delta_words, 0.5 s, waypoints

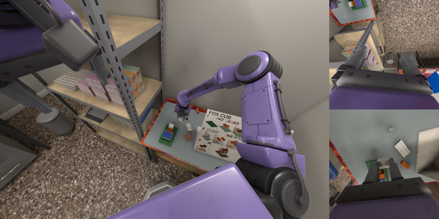R 118 646 446, 0 100 0, 92 0 -39, 30. L -168 135 159, -22 96 19, -69 -1 -73, 94. Base. Camera 756, 0 78 63, 100 0 0

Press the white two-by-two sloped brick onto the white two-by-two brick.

R left 67 down 17 near 34 cw 1 close 30 L right 0 B500500500
